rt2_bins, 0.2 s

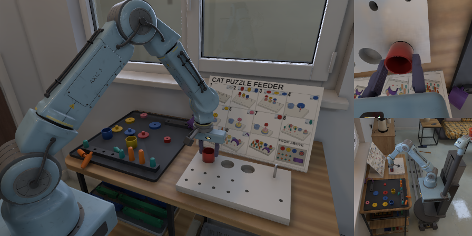R 505 -252 61, 0 0 -100, -1 100 0, 44. Base. Camera -156 -474 532, 81 39 -44, 42 -91 -3

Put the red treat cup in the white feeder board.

0 128 128 125 128 128 128 132 128 128 128
